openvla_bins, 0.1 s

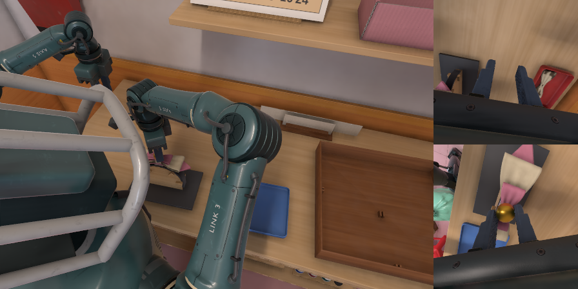R -165 24 766, -2 64 77, -34 -73 60, 26. L -346 -160 837, -1 63 77, 23 -75 62, 32. Base. Camera 783, 1 -63 -77

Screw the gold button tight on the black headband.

128 128 128 128 147 154 43 128 128 128 128 128 128 74 128 128 128
